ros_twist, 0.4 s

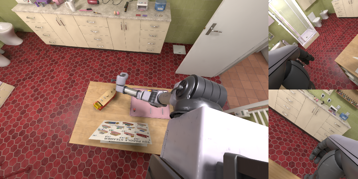R 468 -480 132, 6 -1 -100, 25 -97 3, 34, tips 15 22 124, 23 72 125, 5 72 126, -11 40 66, -27 38 59. L 242 294 698, 0 0 -100, -100 0 0, 96, tips 15 12 123, 26 -105 124, 5 -106 125, -16 -106 122, -40 -102 103. Base. Head -69 65. Camera 181 -56 980, 15 -39 -91, -94 -35 0

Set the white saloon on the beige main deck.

right_twist: {linear: {x: -0.107, y: -0.013, z: 0.003}, angular: {x: 0.14, y: 0.05, z: 0.80}}
right_gripper: {position: 0.060}
right_thumb: {thumb_x: 0.000, thumb_y: -0.024, thumb_z: 0.000}
right_index: {index_x: 0.001, index_y: 0.025, index_z: 0.000}
right_middle: {middle_x: 0.000, middle_y: 0.025, middle_z: 0.000}
right_ring: {ring_x: 0.000, ring_y: 0.000, ring_z: 0.000}
right_little: {little_x: 0.000, little_y: 0.000, little_z: 0.000}
left_twist: {linear: {x: 0.000, y: 0.000, z: 0.000}, angular: {x: 0.00, y: 0.00, z: 0.00}}
left_gripper: {position: 0.096}
left_thumb: {thumb_x: 0.000, thumb_y: 0.000, thumb_z: 0.000}
left_index: {index_x: 0.000, index_y: 0.000, index_z: 0.000}
left_middle: {middle_x: 0.000, middle_y: 0.000, middle_z: 0.000}
left_ring: {ring_x: 0.000, ring_y: 0.000, ring_z: 0.000}
left_little: {little_x: 0.000, little_y: 0.000, little_z: 0.000}
cmd_vel: {linear: {x: 0.000, y: 0.000}, angular: {z: 0.000}}
head: {pan: 0.00, tilt: 0.00}
